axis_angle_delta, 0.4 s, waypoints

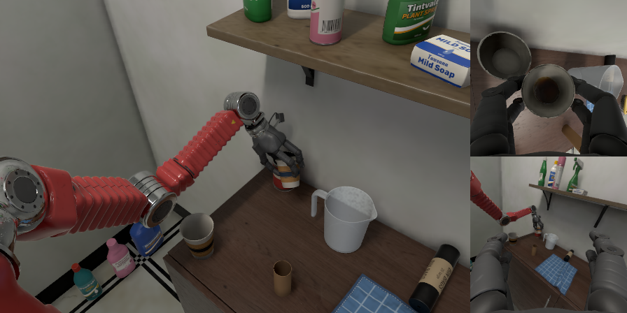R 373 -109 1304, 21 98 -7, 95 -18 26, 126, tips 18 -74 147, 18 74 147, -18 74 147, -18 -74 147. L 479 651 1003, 49 -14 -86, 61 -65 46, 51, tips 18 33 146, 18 -34 147, -18 -32 147, -18 32 147. Camera 359 -85 1721, -3 75 -66, 100 -4 -9

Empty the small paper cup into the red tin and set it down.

right position: 0.0 0.0 0.0; rotation: 0.32 -0.77 0.55 0.1
left position: 0.1 0.2 0.1; rotation: -0.45 0.09 0.89 1.0; gripper: 3.7; thumb: 0.0 -0.5 -0.1; index: 0.0 0.7 -0.1; middle: 0.0 0.7 -0.2; ring: 0.0 -0.6 -0.1
